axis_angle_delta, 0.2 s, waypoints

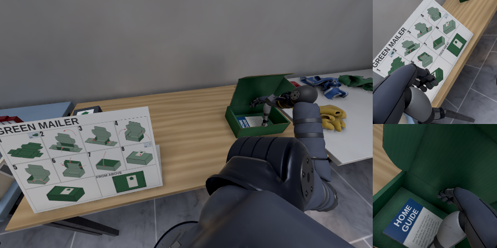R 170 -673 855, 12 4 -99, 76 -65 6, 96, tips 15 -19 119, 21 112 120, 4 113 122, -13 113 118, -28 111 98. L 388 212 955, 3 -6 -100, -40 91 -7, 45, tips 15 -17 124, 21 -77 126, 4 -77 125, -13 -78 122, -27 -80 109. Base. Head -49 46. Camera 103 -60 1307, 46 -52 -72, -75 -66 0

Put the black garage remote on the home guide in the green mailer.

right position: 1.3 9.1 3.0; rotation: 0.03 -0.02 1.00 11.1; thumb: 0.0 0.9 0.4; index: 0.0 -0.8 0.4; middle: 0.0 -0.7 0.4; ring: 0.0 -0.7 0.4; little: 0.0 -0.6 0.4
left position: 0.0 -0.1 0.0; gripper: 4.6; thumb: 0.0 -0.1 0.0; index: 0.0 0.0 0.0; middle: 0.0 0.0 0.1; ring: 0.0 0.1 0.0; little: 0.0 0.0 0.0
base: 0.0 0.0 0.0
